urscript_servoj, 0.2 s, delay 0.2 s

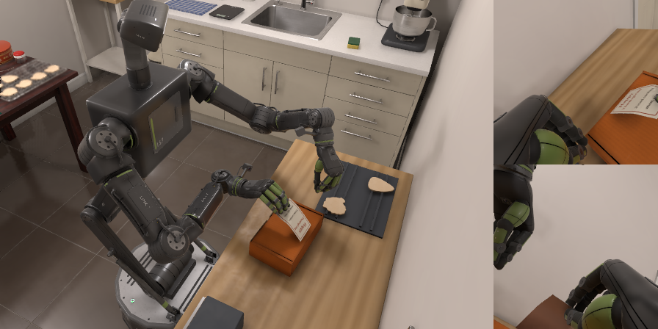R joints 51 16 -91 108 -50 -99 88, 511 -9 151, 89 -12 -44, 44 -5 90, 0, tips 16 41 123, 22 52 125, 4 52 125, -12 47 121, -27 50 110. L joints 53 21 -27 83 56 -86 6, 581 115 149, -14 -24 -96, -87 50 1, 0, tips 15 -41 124, 21 -51 126, 4 -50 125, -13 -51 121, -27 -52 110. Torso joints 444. Base. Camera 724 -776 1012, -30 68 -66, 90 43 3
servoj([0.8895, 0.2835, -1.5874, 1.8786, -0.8766, -1.7270, 1.5283]) # right
rq_move(255) # right
set_thumb([0.016, 0.041, 0.123]) # right
set_index([0.022, 0.052, 0.125]) # right
set_middle([0.004, 0.052, 0.125]) # right
set_ring([-0.012, 0.047, 0.121]) # right
set_little([-0.027, 0.050, 0.110]) # right
servoj([0.9275, 0.3742, -0.4710, 1.4518, 0.9855, -1.4969, 0.1068]) # left
rq_move(255) # left
set_thumb([0.015, -0.041, 0.124]) # left
set_index([0.021, -0.051, 0.126]) # left
set_middle([0.004, -0.050, 0.125]) # left
set_ring([-0.013, -0.051, 0.121]) # left
set_little([-0.027, -0.052, 0.110]) # left
set_torso([0.444])
set_base([0.000, 0.000, 0.0000])

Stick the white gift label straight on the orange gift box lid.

servoj([0.8786, 0.2829, -1.5933, 1.8675, -0.8875, -1.7247, 1.5401]) # right
set_thumb([0.016, 0.049, 0.121]) # right
set_index([0.021, 0.045, 0.122]) # right
set_middle([0.005, 0.049, 0.123]) # right
set_ring([-0.012, 0.048, 0.121]) # right
servoj([0.9246, 0.3607, -0.4804, 1.4559, 0.9725, -1.4915, 0.1200]) # left
set_thumb([0.016, -0.045, 0.123]) # left
set_index([0.021, -0.048, 0.125]) # left
set_middle([0.004, -0.049, 0.125]) # left
